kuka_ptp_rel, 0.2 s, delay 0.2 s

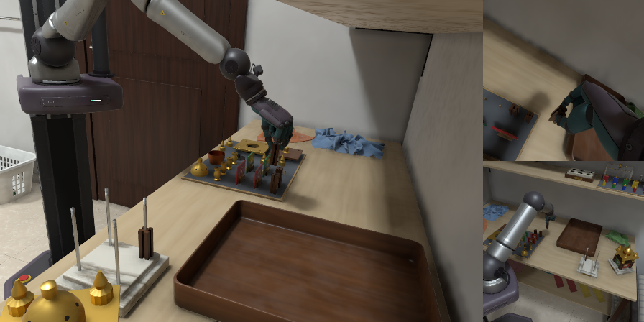R joints -25 56 21 69 -17 20 10, 587 455 180, -10 14 -98, 79 61 1, 5, tips 15 33 124, 16 62 125, 7 45 62, -10 42 56, -22 41 51. Torso joints 735. Camera 1263 -113 472, -77 52 -37, 54 84 8

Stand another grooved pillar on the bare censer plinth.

PTP_REL {A1 7.31, A2 -0.71, A3 3.96, A4 1.72, A5 0.75, A6 1.34, A7 -5.70}
GRIP(0.0)
